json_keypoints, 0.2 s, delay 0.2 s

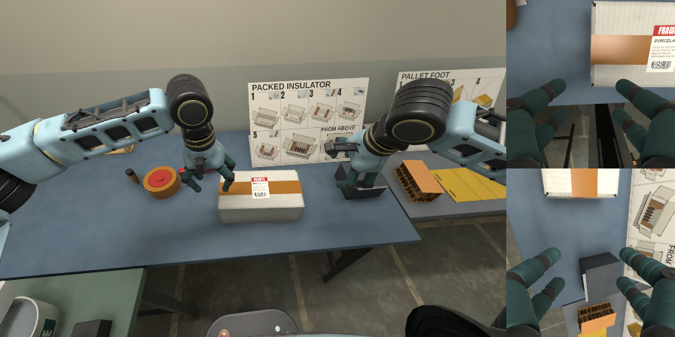R 414 -262 1040, 34 -2 -94, 94 -6 34, 60, tips 19 -38 131, 19 37 131, -19 37 131, -19 -38 131. L 430 62 1011, 1 -1 -100, -8 -100 1, 50, tips 19 33 131, 19 -33 131, -19 -33 131, -19 33 131. Base. Head -6 50. Camera 130 -9 1408, 64 -7 -77, -10 -99 0
{"right": {"points": [373.5, -259.9, 1153.2, 376.8, -259.4, 1026.8, 451.5, -264.1, 1053.8], "thumb": [18.6, -38.3, 131.1], "index": [18.6, 37.5, 130.6], "middle": [-18.6, 37.5, 130.8], "ring": [-18.6, -37.7, 130.8]}, "left": {"points": [429.2, 62.9, 1130.6, 427.7, 26.9, 1010.9, 433.0, 97.0, 1010.4], "thumb": [18.6, 33.3, 131.1], "index": [18.6, -33.1, 131.2], "middle": [-18.6, -32.8, 131.1], "ring": [-18.6, 33.0, 131.2]}, "base": [0.0, 0.0, 0.000], "head": [-0.105, 0.871]}

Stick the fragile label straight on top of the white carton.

{"right": {"points": [373.6, -259.8, 1152.7, 376.6, -259.4, 1026.3, 451.7, -264.1, 1053.3], "thumb": [18.6, -38.1, 131.1], "index": [18.6, 37.2, 130.8], "middle": [-18.6, 37.6, 130.9], "ring": [-18.6, -38.7, 130.8]}, "left": {"points": [425.7, 87.1, 1136.2, 423.2, 52.1, 1016.2, 428.6, 122.4, 1016.2], "thumb": [18.6, 33.4, 131.0], "index": [18.6, -33.4, 131.2], "middle": [-18.6, -33.2, 131.2], "ring": [-18.6, 32.5, 131.1]}, "base": [-0.1, 0.0, 0.000]}
